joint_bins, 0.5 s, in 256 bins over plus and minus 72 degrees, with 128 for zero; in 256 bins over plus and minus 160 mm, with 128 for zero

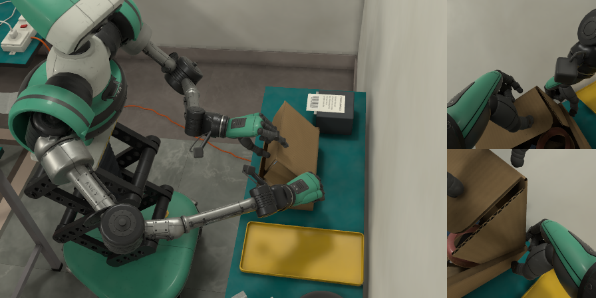R joints 69 42 -71 76 98 -28 -25, 655 -113 72, 18 33 -93, 72 59 35, 24, tips 14 20 124, 15 74 126, 6 44 74, -10 40 66, -21 40 59. L joints 45 10 -62 108 -36 -76 64, 561 -63 186, 71 -2 -70, -70 2 -71, 34, tips 15 -13 124, 15 -80 125, 6 -44 74, -10 -40 66, -21 -39 59. Torso joints 212. Base. Camera 682 -970 1236, -18 64 -75, 98 17 -9

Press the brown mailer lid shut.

128 128 128 128 128 128 128 62 128 128 128 128 128 127 128 128 128 128 128 128 128 128 128 127 128 127 129 127 128 129 66 129 123 128 128 132 128 128 128 128 128 128 128 128 128 128 128 128 128 128
